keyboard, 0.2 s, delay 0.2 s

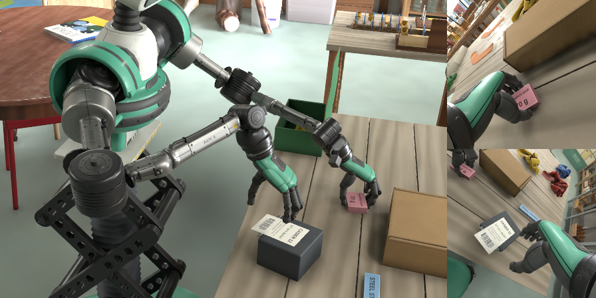R 122 736 1099, -21 98 4, 95 21 -22, 67, tips 15 6 125, 21 88 126, 4 88 125, -12 88 122, -28 90 109. L 386 895 1367, -1 100 1, -100 -1 10, 48, tips 15 -13 125, 21 -76 125, 4 -77 125, -13 -76 122, -28 -74 109. Base. Camera 1710, 1 48 88, 100 -3 0

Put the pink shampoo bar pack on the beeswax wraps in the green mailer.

L> a5 r20 w4 x16 thumb 0 -1 0 index 0 1 0 middle 0 1 0 little 0 1 0
